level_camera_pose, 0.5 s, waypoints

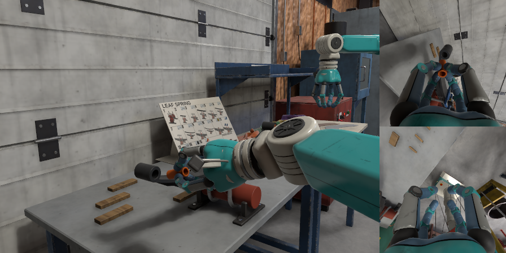R 499 118 1060, 1 100 -1, 73 -1 -68, 30, tips 0 -22 123, 22 0 123, 0 22 123, -22 0 123. L -15 169 496, -73 32 60, -55 -81 -23, 12, tips 0 12 123, 13 0 123, 0 -14 122, -13 0 123. Base. Camera 381, 0 17 98, 100 3 0
R625529515501600499573499432030t500500500i500500500m500500500r500500500 L496542374427532560445419477012t500500500i500500500m500500500r500500500 B500500500

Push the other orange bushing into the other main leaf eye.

R625530515t500501500r499500500 L494546374422506562466412466000t500492496i487498494m501513493r512498494
